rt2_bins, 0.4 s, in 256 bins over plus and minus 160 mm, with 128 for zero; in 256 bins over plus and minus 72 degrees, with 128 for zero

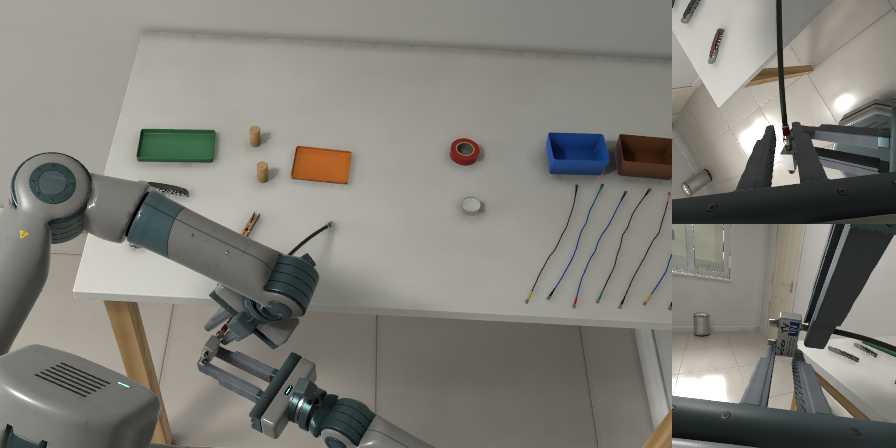R 440 -81 100, 50 86 -8, 86 -50 -1, 24. L 468 -98 148, 25 44 -86, -43 -75 -50, 24. Camera -272 -227 1383, 61 -4 -79, -2 -100 4

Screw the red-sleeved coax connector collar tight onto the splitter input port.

0 128 128 128 128 128 128 255 128 128 128 125 129 128 238
